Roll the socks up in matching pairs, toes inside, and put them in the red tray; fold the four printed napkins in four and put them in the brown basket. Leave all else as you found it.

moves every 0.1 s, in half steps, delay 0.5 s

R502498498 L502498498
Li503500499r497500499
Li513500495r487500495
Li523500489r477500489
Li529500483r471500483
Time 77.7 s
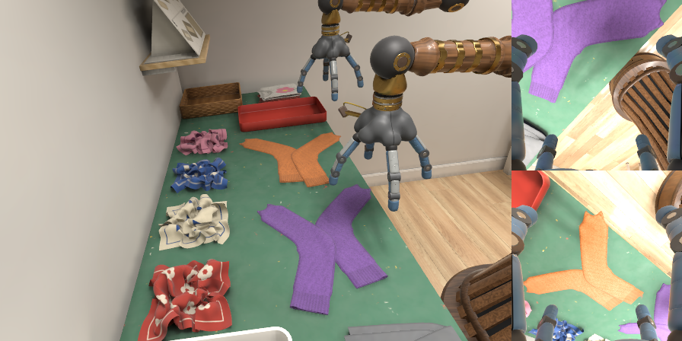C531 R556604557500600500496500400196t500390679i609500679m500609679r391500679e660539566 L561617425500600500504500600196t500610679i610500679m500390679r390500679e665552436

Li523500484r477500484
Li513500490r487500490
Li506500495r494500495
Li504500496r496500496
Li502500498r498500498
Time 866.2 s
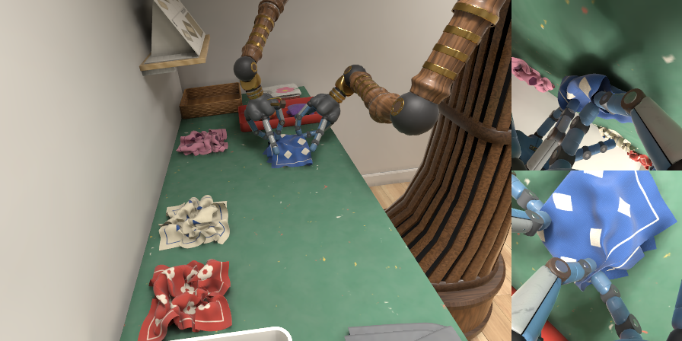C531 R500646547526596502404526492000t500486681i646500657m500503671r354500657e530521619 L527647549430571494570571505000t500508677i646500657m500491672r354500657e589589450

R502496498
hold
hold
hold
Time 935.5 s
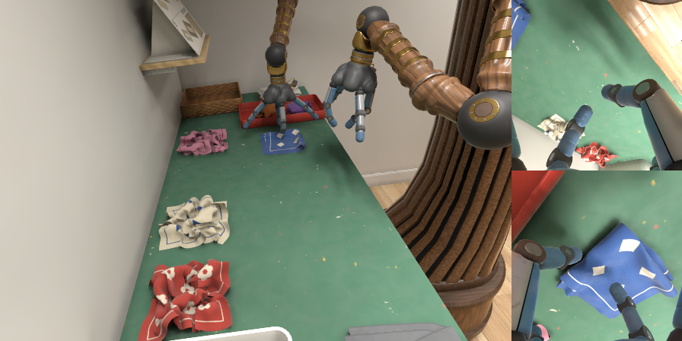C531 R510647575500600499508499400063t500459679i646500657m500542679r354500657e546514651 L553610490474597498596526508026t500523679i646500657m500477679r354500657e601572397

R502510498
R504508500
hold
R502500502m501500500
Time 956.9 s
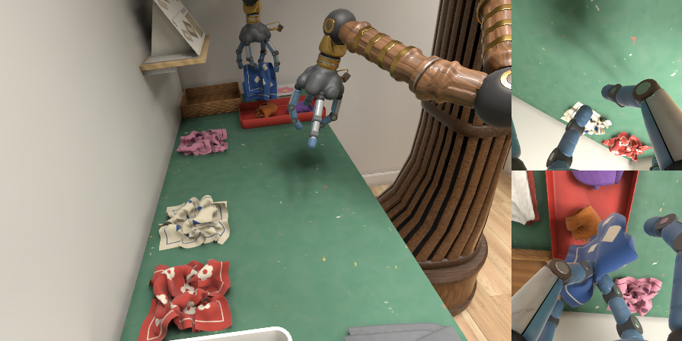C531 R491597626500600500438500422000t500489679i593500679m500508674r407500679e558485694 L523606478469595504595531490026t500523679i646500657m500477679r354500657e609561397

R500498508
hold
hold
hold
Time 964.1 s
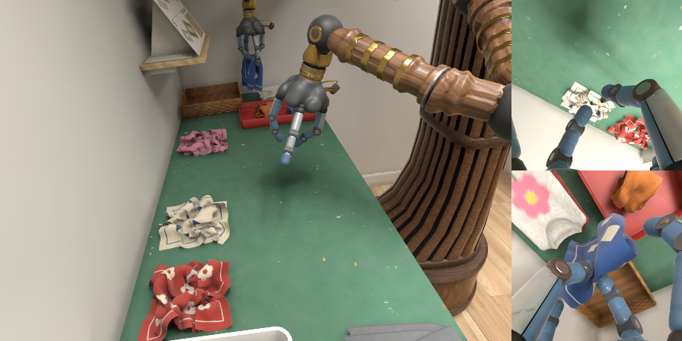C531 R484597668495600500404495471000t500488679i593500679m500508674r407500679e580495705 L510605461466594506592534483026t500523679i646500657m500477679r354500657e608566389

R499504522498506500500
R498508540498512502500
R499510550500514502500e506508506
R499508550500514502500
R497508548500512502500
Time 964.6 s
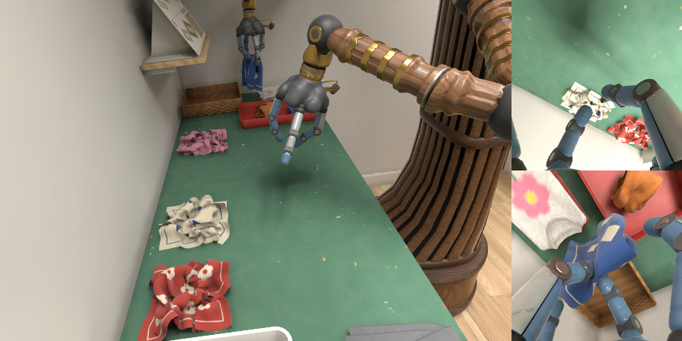C531 R484597668495600500404495472000t500488679i593500679m500508674r407500679e580495706 L510605461466594506592534483026t500523679i646500657m500477679r354500657e608566389

R497508550500512502500
R499510550498514502500
R497512546500514502500e500514504
R490524527500508504500e492516500
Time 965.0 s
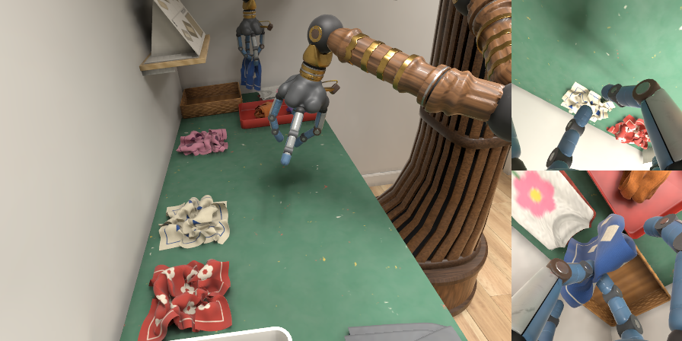C531 R484600678494600500402494481000t500488679i593500679m500508674r407500679e583497708 L510605462466594506592534483026t500523679i646500657m500477679r354500657e608566389

R484536505500502508500e486526501
R482542497501500510500e488532503
R478540495501500510500e486532501
R470532496498500508500e476530495
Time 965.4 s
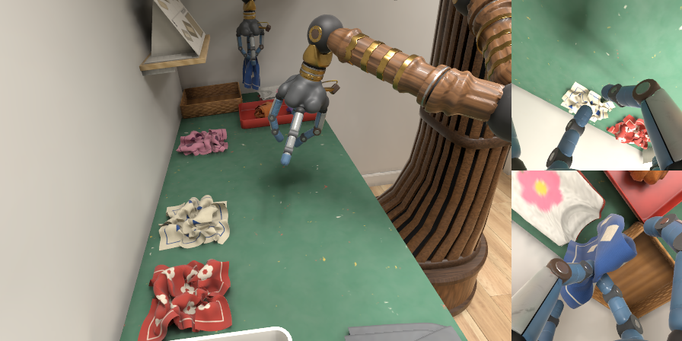C531 R483602689493600499401493491000t500488679i593500679m501508674r407500679e585501710 L510605462466594506592534483026t500523679i646500657m500477679r354500657e608566389

R458522495500500506500
R451516493500500506500
R453518493500500506500
R454516495500500506500
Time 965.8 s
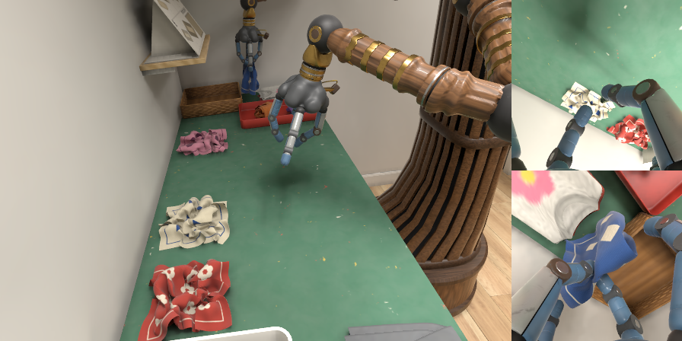C531 R478611690488599499401488492000t500488679i593500679m501508674r407500679e583507710 L510605461467594506592534483026t500523679i646500657m500477679r354500657e608566389

R454516495500500506500e461526480
R452516495500500506500e463524478
R454518495500500506500e463528478
R456518495500500508500e465528480
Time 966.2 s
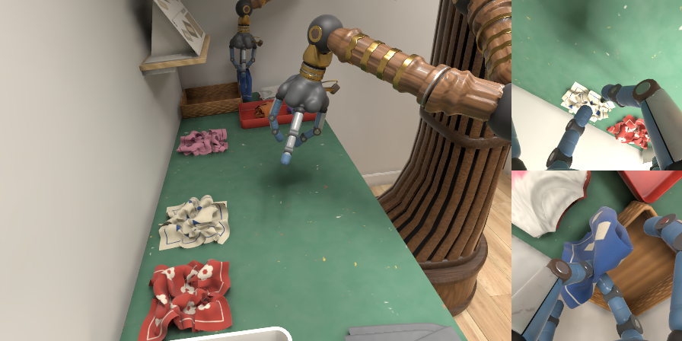C531 R467617689484599499402484492000t500488679i593500679m501508674r407500679e576513708 L510605461467594506592534483026t500523679i646500657m500477679r354500657e608566389

R458518495500500508500e467528480
R460520494500500508500e465530478
R458520497500500508500
R458520495500500506500
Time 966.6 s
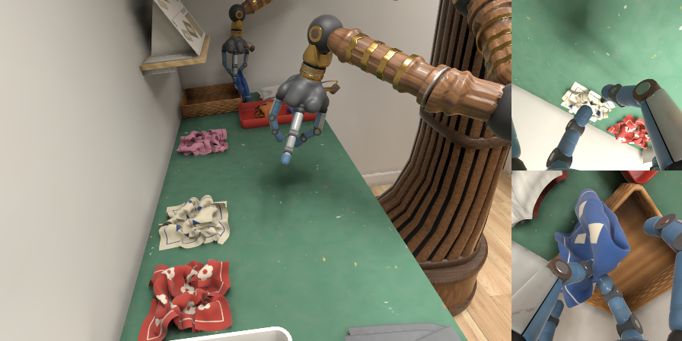C531 R456621688481598498402481492000t500488679i593500679m501508674r407500679e568519704 L510605461466594506592534483026t500523679i646500657m500477679r354500657e608566389

R458520495500500506500
R460520494500500508500
R462518496500500508500
R478510497
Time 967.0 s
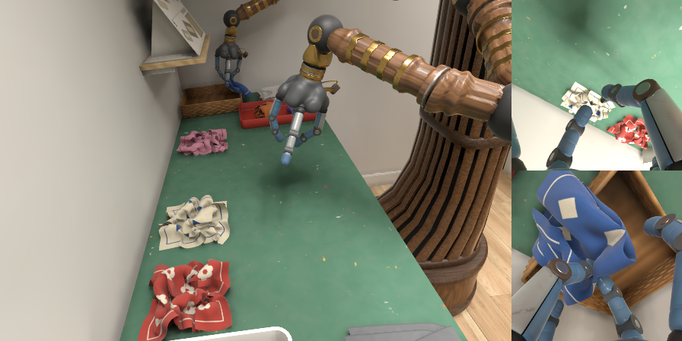C531 R446626687476597498403476492000t500488679i593500679m501508674r407500679e562525700 L510605461466594506592534483026t500523679i646500657m500477679r354500657e608566389

hold
hold
hold
R502498500
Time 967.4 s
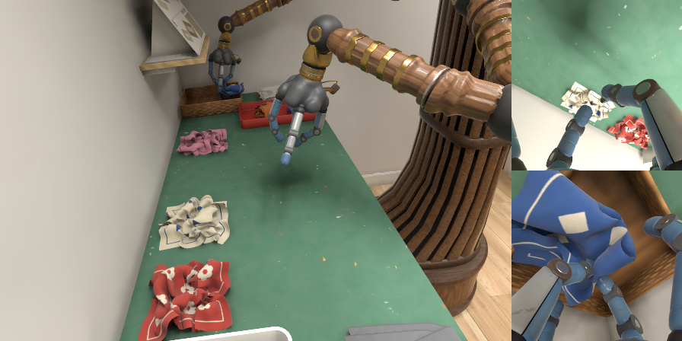C531 R436631687472596497404472492000t500488679i593500679m501508674r407500679e556532695 L510605461467594506592534483026t500523679i646500657m500477679r354500657e608566389

hold
hold
hold
hold
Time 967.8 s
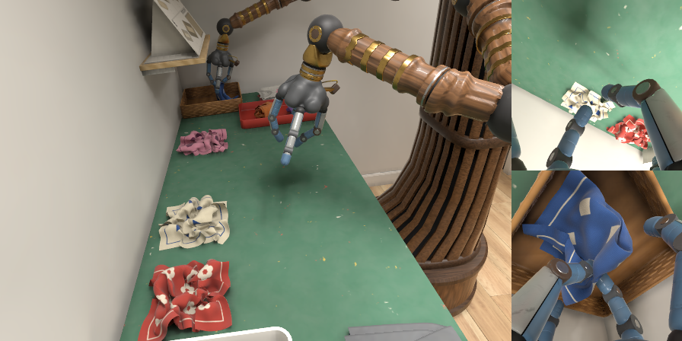C531 R435631687471596498405471492000t500488679i593500679m501508674r407500679e556532695 L510605461466594506592534483026t500523679i646500657m500477679r354500657e608566389

hold
hold
hold
hold
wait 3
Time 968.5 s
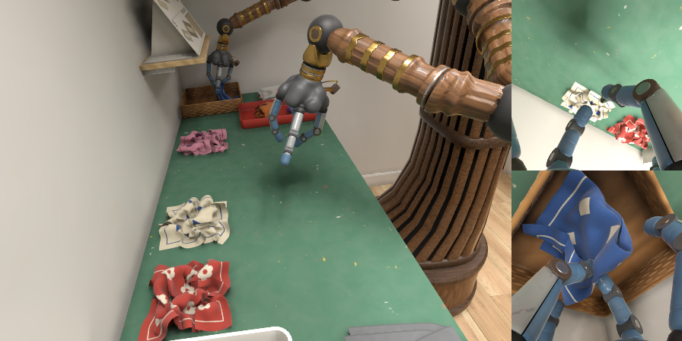C531 R435631687471596498405471492000t500488679i593500679m501508674r407500679e556532695 L510605461466594506592534483026t500523679i646500657m500477679r354500657e608566389

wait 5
R484508497500502502500e479514479
R464520496500502504500e466528464
R456526495500500506500e459536458
R456524495500500506500e461536456
R458524495500500506500e461538452
R460522494500500506500
R468522496500500506500
R472522498500500506500
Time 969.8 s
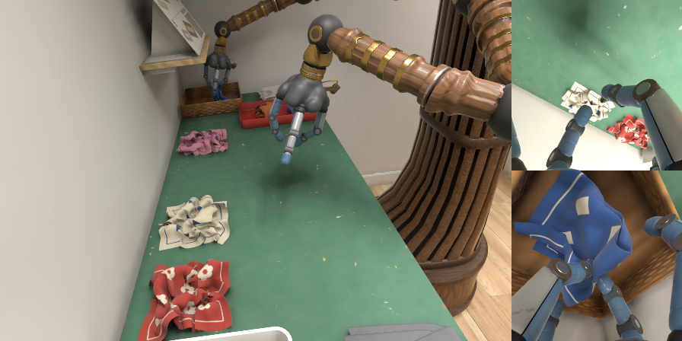C531 R428635686469595498405469493000t500488679i593500679m501508674r407500679e550537689 L510605461467594506592534483026t500523679i646500657m500477679r354500657e608566389

R472522498500500506500
R472520496500500506500
R474522496502500506500
R476522497502502506500
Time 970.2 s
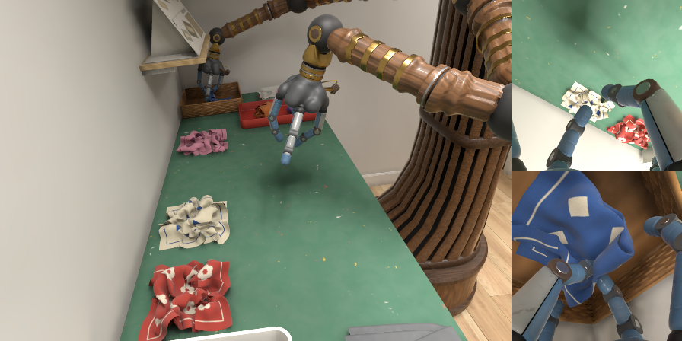C531 R419641685466594497406466493000t500488679i593500679m501508674r407500679e543544680 L510605461466594506592534483026t500523679i646500657m500477679r354500657e609566389

R480516497500502506500
R486510497500500506500
R490508497500500506500
R492508498500500506500
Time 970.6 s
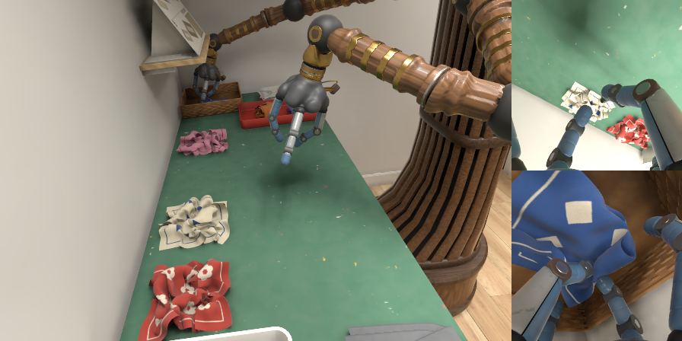C531 R412646685463593497407463492000t500488679i593500679m501508674r407500679e538551671 L510605461466594506592534483026t500523679i646500657m500477679r354500657e609566389

R498504498
hold
R506496500502502502500
hold
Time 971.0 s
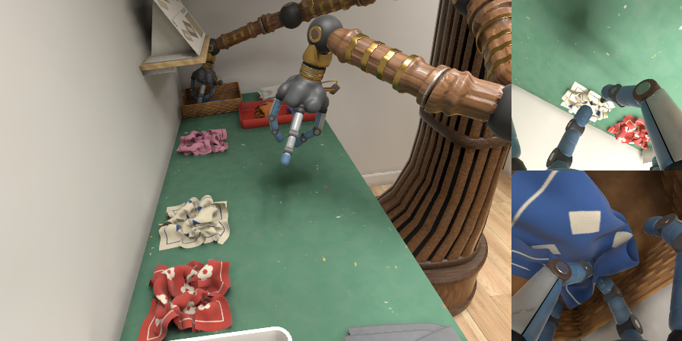C531 R408650685460592496409460493000t500488679i593500679m501508674r407500679e534556662 L510605461467594506592534483026t500523679i646500657m500477679r354500657e609566389

hold
hold
hold
Rt500503497m499498500
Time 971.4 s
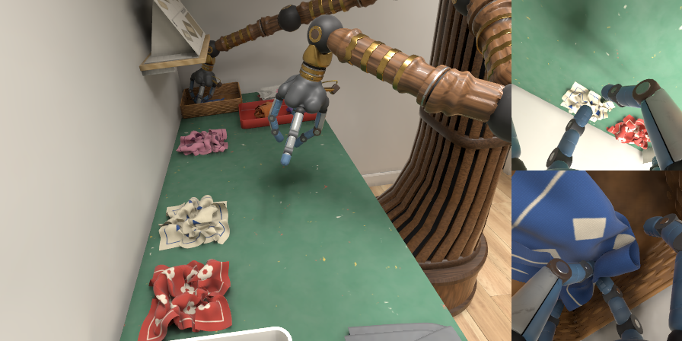C531 R407651685458591497409458493000t500488679i593500679m501508674r407500679e533557660 L510605461467594507592534483026t500523679i646500657m500477679r354500657e609566389

Rt500492500m499507501
hold
Rm500507501
Rm500507500
Rm500507500
Rm500507500
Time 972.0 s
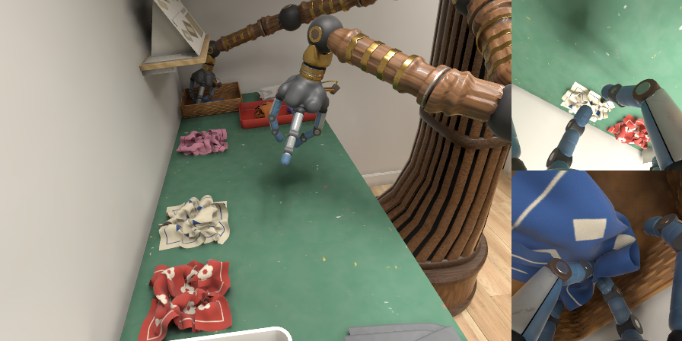C531 R407651685458591497410458493001t500488679i593500679m500508674r407500679e534557661 L510605461467594507592534483026t500523679i646500657m500477679r354500657e609566389

Rm500508501
Rm500509501
Rm500510502
Rm500511502
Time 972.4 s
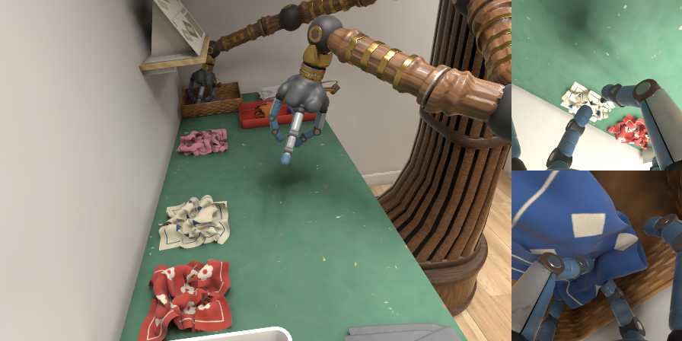C531 R407651685458591497410458493016t500481679i593500679m500516675r407500679e534557661 L510605461466594506592534483026t500523679i646500657m500477679r354500657e609566389

Rm500512502
Rm500512502
Rm500510502
hold
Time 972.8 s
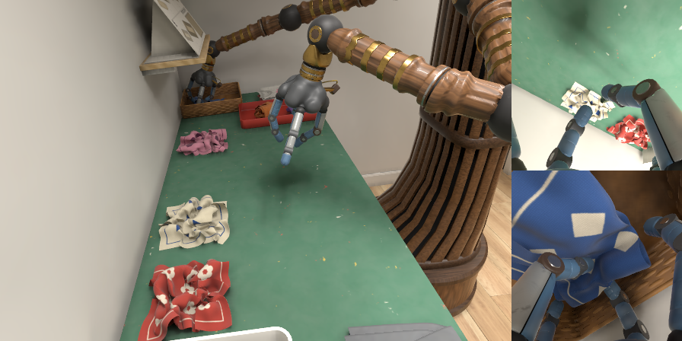C531 R407651685458591497410458493026t500481679i593500679m500526675r407500679e534557661 L510605461466594506592534483026t500523679i646500657m500477679r354500657e609566389

hold
R506484498
R506474498m500501500
R506470500
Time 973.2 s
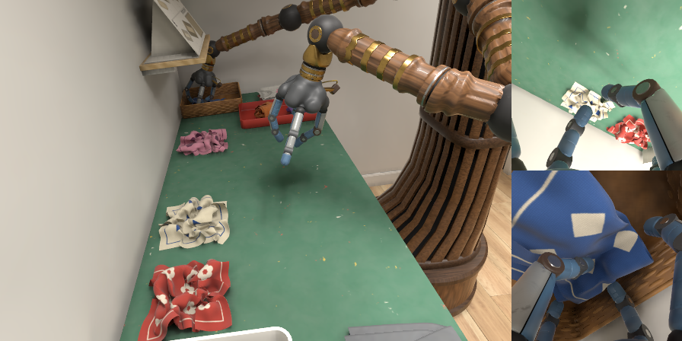C531 R407651685458591497410458493040t500481679i593500679m500540678r407500679e534557661 L510605461466594506592534483026t500523679i646500657m500477679r354500657e609566389

R508472498
R514466497498500498500
R520460501500500496500
R522460501500498496500e503468522
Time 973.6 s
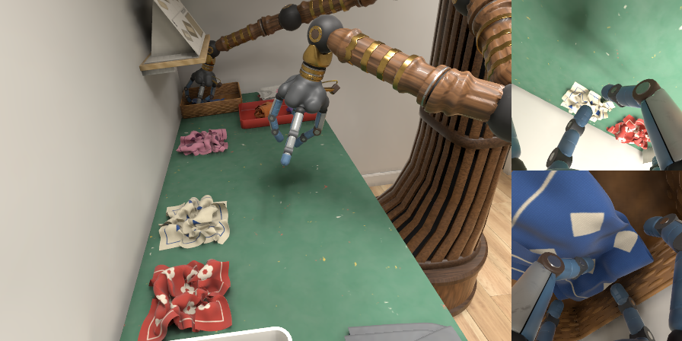C531 R406649685458591498410458493044t500481679i593500679m500544679r407500679e535555663 L510605461467594507592534483026t500523679i646500657m500477679r354500657e609566389

R522458499500498496500
R520458501500500494500
R522458501500500494500
R534456502500500494500
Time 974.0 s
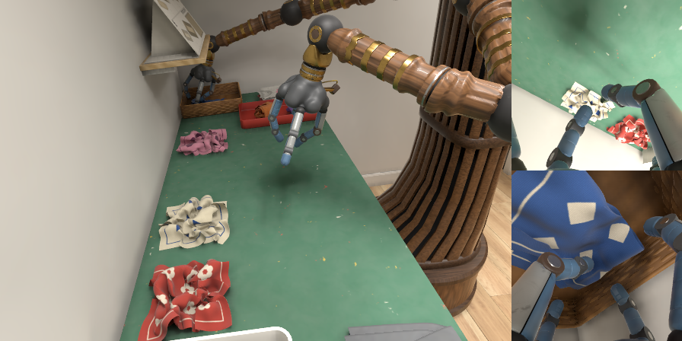C531 R408643685459591497409459493045t500481679i593500679m500545679r407500679e538550671 L510605461466594507592534483026t500523679i646500657m500477679r354500657e609566389

R548454503500500494500
R554450505500500494500
R556450505500500492500e526456534
R554452503500498492500e528456530
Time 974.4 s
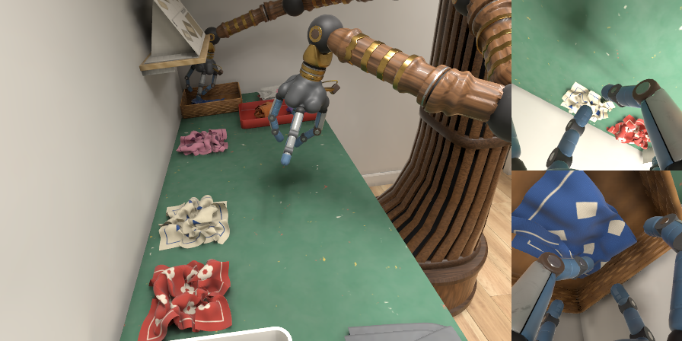C531 R412634685462592498408462493045t500481679i593500679m500545679r407500679e541542677 L510605461466594507592534483026t500523679i646500657m500477679r354500657e609566389

R550456501500498494500e526462526
R532474502498500496500
hold
R500498498
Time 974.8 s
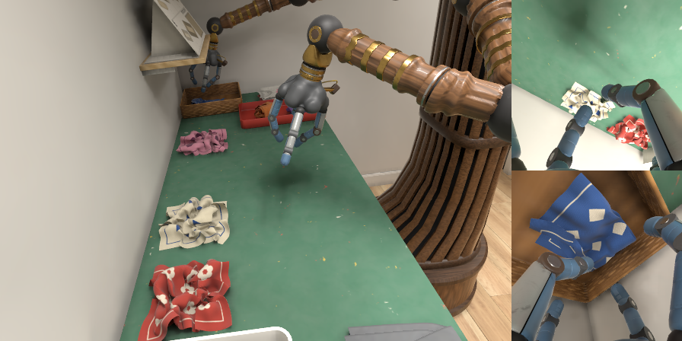C531 R422625686466594498406466493045t500481679i593500679m500545679r407500679e549531689 L510605462466594507592534483026t500523679i646500657m500477679r354500657e609566389

hold
hold
hold
hold
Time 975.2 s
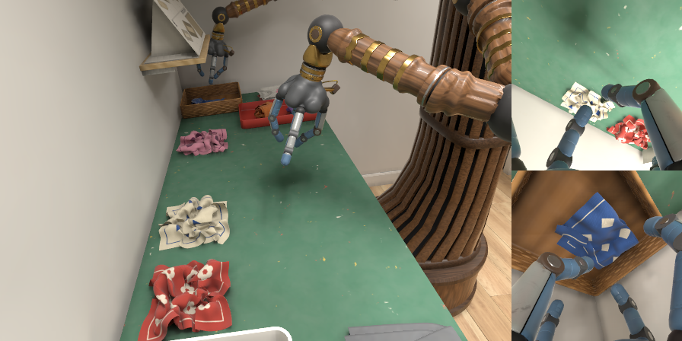C531 R431617686469595498405469493045t500481679i593500679m500545679r407500679e554525693 L511605461466594507592534483026t500523679i646500657m500477679r354500657e609566389

R504496500
hold
hold
hold
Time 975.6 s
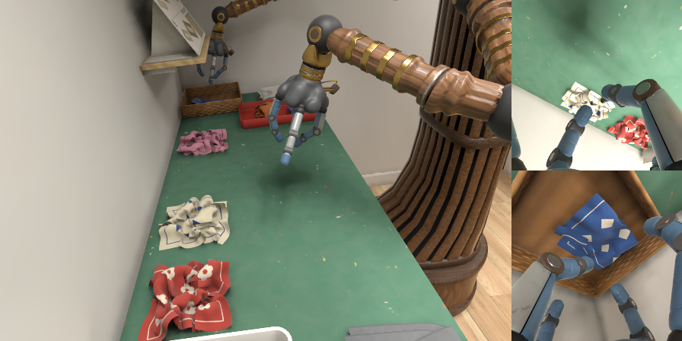C531 R430618686469595498405469493045t500481679i593500679m500545679r407500679e554525693 L510605461467594506592534483026t500523679i646500657m500477679r354500657e608566389

Ri482500502m500493502
hold
Ri482500501m500493501
Ri482500500m500491500
Ri483500499m500490499
Ri484500499m500489499
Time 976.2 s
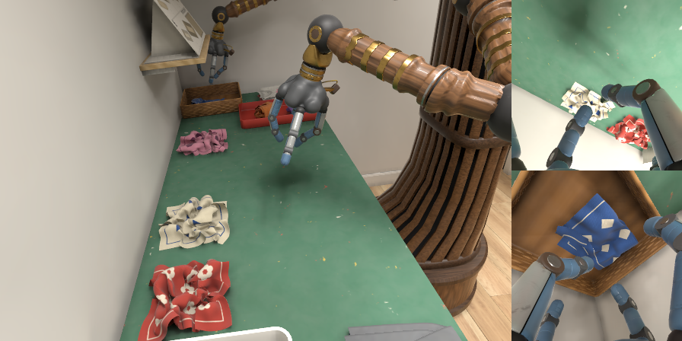C531 R430617686469595498405469493044t500481679i592500679m500545679r407500679e554525693 L510605461466594506592534483026t500523679i646500657m500477679r354500657e609566389

Ri486500499m500492498
Ri488500499
Ri488500499
Ri490500499
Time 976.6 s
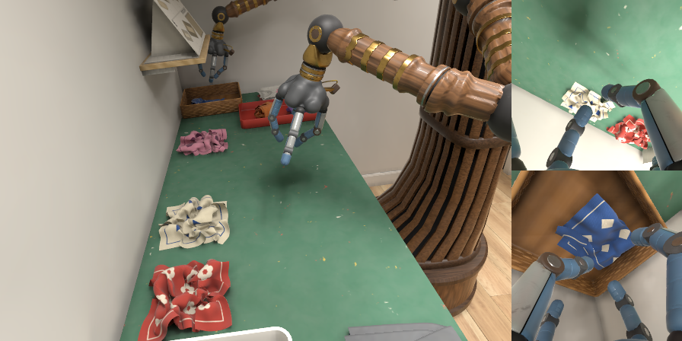C531 R430617686469595498405469493035t500481679i568500681m500535681r407500679e554525693 L510605461466594506592534483026t500523679i646500657m500477679r354500657e609566389

Rm500499500
hold
R504502496
R505522480492500497500
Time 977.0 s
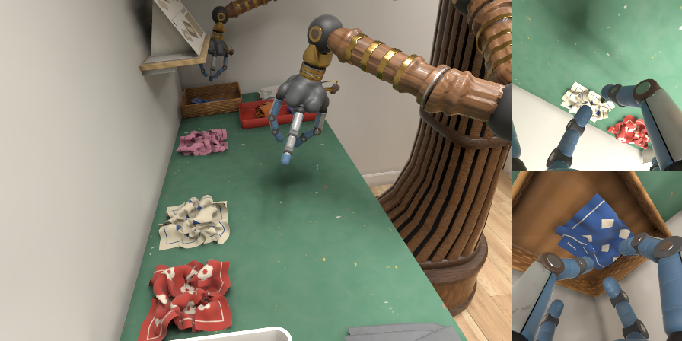C531 R430617686469595498405469493026t500481679i551500679m500526679r407500679e554525693 L510605461466594506592534483026t500523679i646500657m500477679r354500657e609566389

R508546463482500495500
R507558455478500495500
R507558455478500495500e487558483
R507558455478500495500e487556479
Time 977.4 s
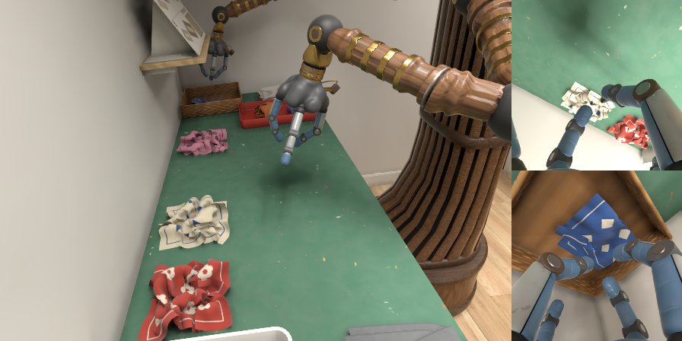C531 R430617686469595498405469493025t500481679i543500679m500525679r407500679e554525693 L510605461466594506592534483026t500523679i646500657m500477679r354500657e609566389

R507552457478500497500e489558481
R506530474
R505508492496500500500
hold
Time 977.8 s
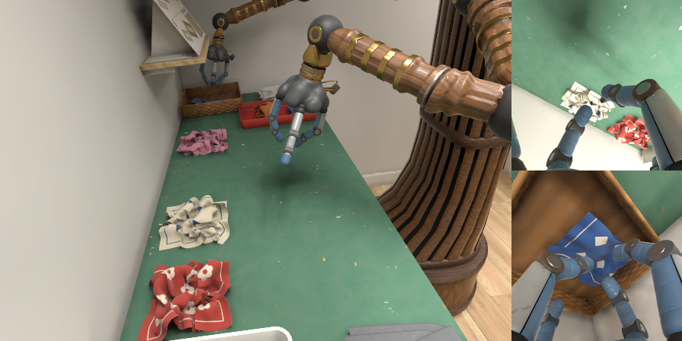C531 R431628678473595485404472497025t500481679i543500679m500525679r407500679e552537691 L510605461467594506592534483026t500523679i646500657m500477679r354500657e608566389

hold
R498508502494498500500
R496518504488500499500
R498524506486500499500
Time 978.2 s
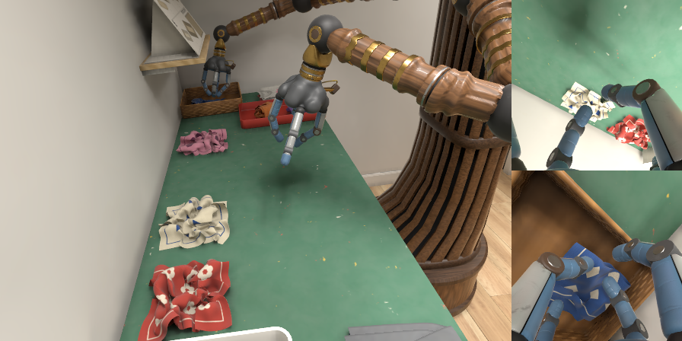C531 R432637671475593474404474500025t500481679i543500679m500525679r407500679e552544690 L510605461467594506592534483026t500523679i646500657m500477679r354500657e608566389

R500522506488500499500
R502516504
R502510500
R502508498
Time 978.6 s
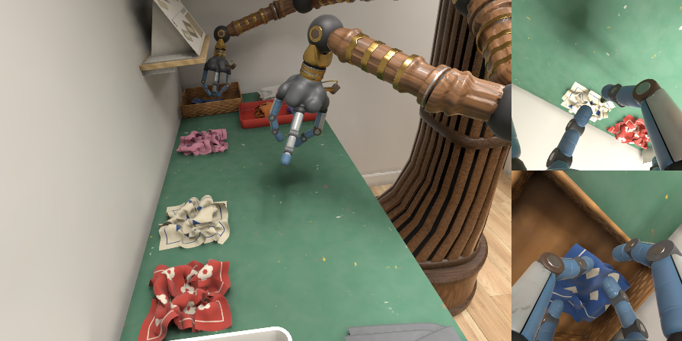C531 R432638671475592470403474500025t500481679i543500679m500525679r407500679e551547688 L510605461466594506592534483026t500523679i646500657m500477679r354500657e608566389

R502508500
R502504500
hold
hold
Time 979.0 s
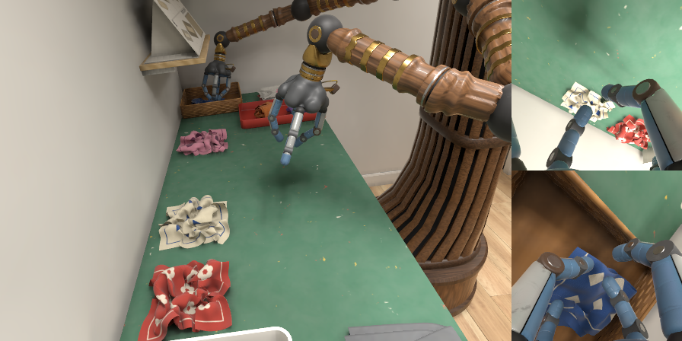C531 R431643672476590464403475502025t500481679i543500679m500525679r407500679e549552685 L510605462467594506592534483026t500523679i646500657m500477679r354500657e608566389

hold
R504500500
R502500502
R503502510502500500500
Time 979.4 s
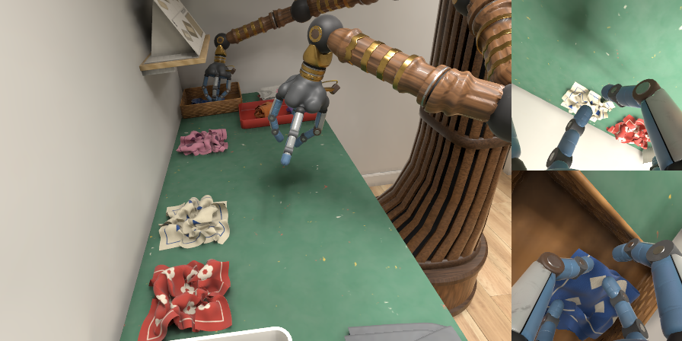C531 R431645672476590464403475502025t500481679i543500679m500525679r408500679e549553685 L510605461466594506592534483026t500523679i646500657m500477679r354500657e608566389

R501504516504500502500
R501504522504500502500
R501502524504500500500
R499504524506500500500
R499504522506500502500
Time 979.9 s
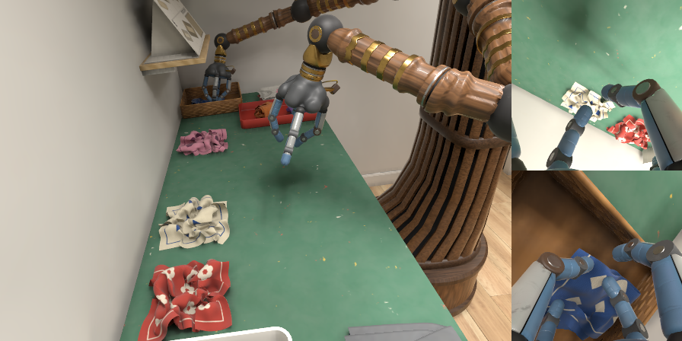C531 R431645673476590465403475502025t500481679i543500679m500525679r409500679e549553684 L510605461466594506592534483026t500523679i646500657m500477679r354500657e608566389

R501504520506500502500
R501504520506500500500
R501502520504500500500e487498483
R501504518504500502500e487498487
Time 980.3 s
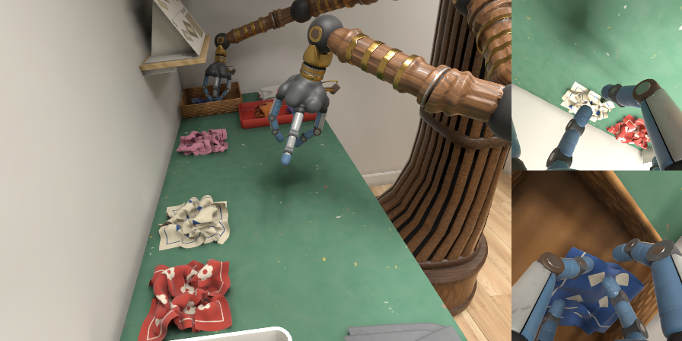C531 R431646678475592469403474501025t500481679i543500679m500525679r410501679e548553684 L510605461466594506592534483026t500523679i646500657m500477679r354500657e608566389

R501504520506500502500
R501504518506500500500
hold
hold
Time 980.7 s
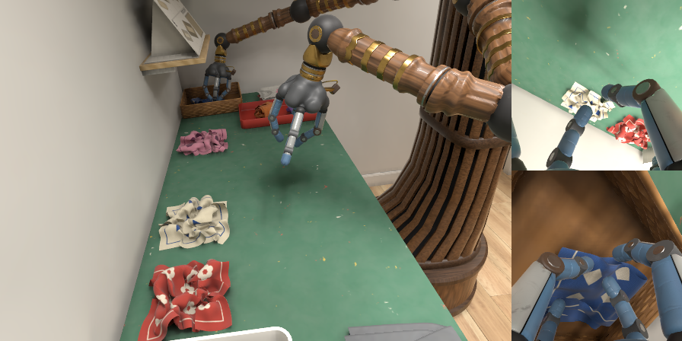C531 R431647683475593473403474499025t500481679i543500679m500525679r411501679e547553683 L510605461466594506592534483026t500523679i646500657m500477679r354500657e608566389

hold
R504490502
R504480502
R504474500500502502500
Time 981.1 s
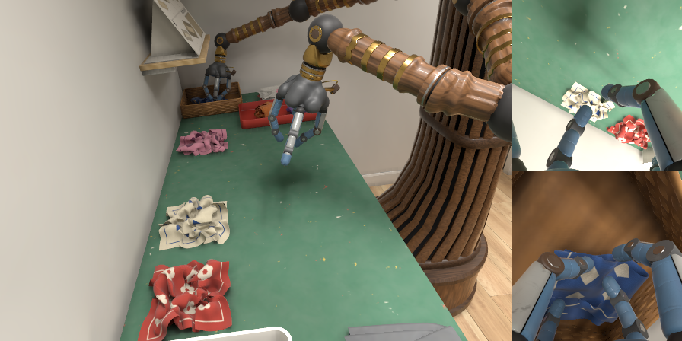C531 R430648686475594477404474498025t500481679i543500679m500525679r410501679e547552682 L510605461466594506592534483026t500523679i646500657m500477679r354500657e609566389

R502472498
R502472500502500500500
R502470500
R502458498508500502500
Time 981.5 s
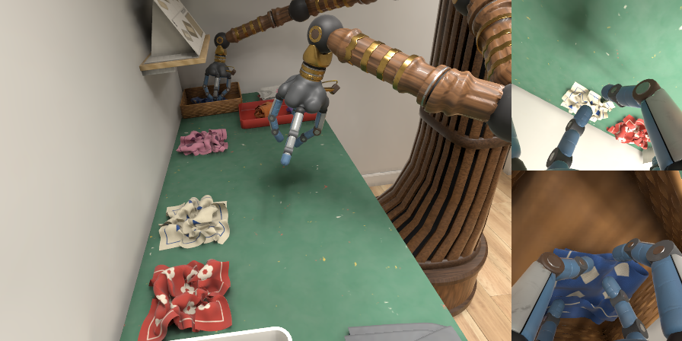C531 R430647687475594477403474498025t500481679i543500679m500525679r408500679e547551683 L510605461467594506592534483026t500523679i646500657m500477679r354500657e608566389

R504442496516500505500e514446525
R506432494518500505500e509436521
R506432494516500505500e505442514
R504434494516498505500e502444506 Le494502502
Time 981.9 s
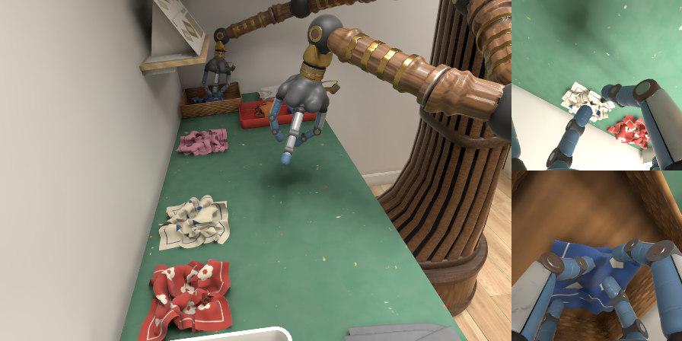C531 R430641687474594478404474499025t500481679i543500679m500525679r408500679e549548686 L510605461466594506592534483026t500523679i646500657m500477679r354500657e609566389

R502440496516500503500
R502462496510500501500
hold
hold
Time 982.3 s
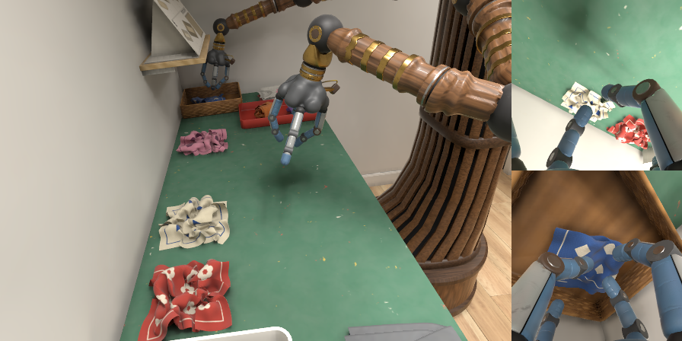C531 R430628686471595491405470495025t500481679i543500679m500525679r408500679e553534692 L510605461466594506592534483026t500523679i646500657m500477679r354500657e609566389

hold
hold
hold
Rt500513498i492500501m500493500r518500502
